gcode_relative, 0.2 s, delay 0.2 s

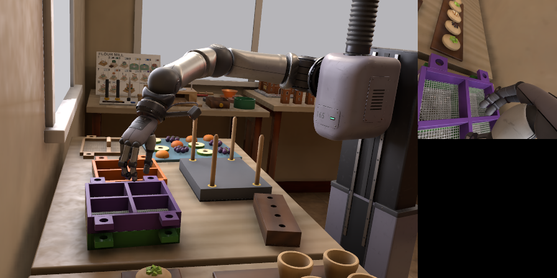R 643 21 118, 0 0 -100, 83 56 0, 36, tips 13 15 104, 20 64 105, 5 64 105, -8 34 55. Base. Camera 933 831 420, -47 -85 -25, -88 47 7

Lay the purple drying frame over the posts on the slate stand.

G91 G1 X0.2 Y0.1 Z-0.4 A0.0 B0.0 C0.0 S36.4
